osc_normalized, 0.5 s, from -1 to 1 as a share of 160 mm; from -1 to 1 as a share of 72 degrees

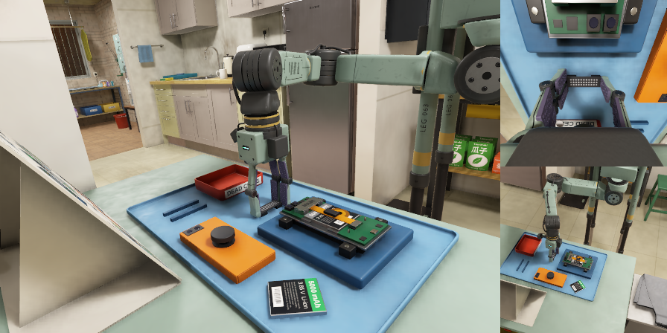R 637 -259 23, 0 0 -100, 100 -8 0, 56. Base. Camera 1028 107 290, -65 -68 -34, -70 71 -9

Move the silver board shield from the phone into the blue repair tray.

[0.002, 0.003, 0.011, 0.000, 0.000, 0.000, -0.10, 0.000, 0.000, 0.000]
